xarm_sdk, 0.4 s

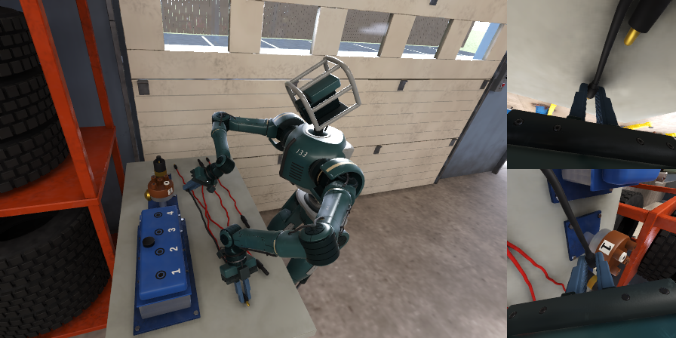R 527 -122 135, 70 -28 -66, 71 26 65, 15. L 408 347 20, -11 51 -85, -98 -22 -1, 14. Base. Camera 603 813 839, -31 -78 -54, -95 31 8
right.set_servo_cartesian([527.4, -121.9, 134.5, 135.3, 22.5, 89.4])
right.set_gripper_position(112)
left.set_servo_cartesian([407.6, 347.5, 20.2, -179.4, 31.3, -77.0])
left.set_gripper_position(112)
base.move(0.0, 0.0, 0.0)

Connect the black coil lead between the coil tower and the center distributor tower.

right.set_servo_cartesian([526.4, -120.4, 171.4, 136.1, 8.6, 83.9])
right.set_gripper_position(0)
left.set_servo_cartesian([408.5, 343.1, 95.1, -174.7, 17.9, -69.8])
left.set_gripper_position(0)
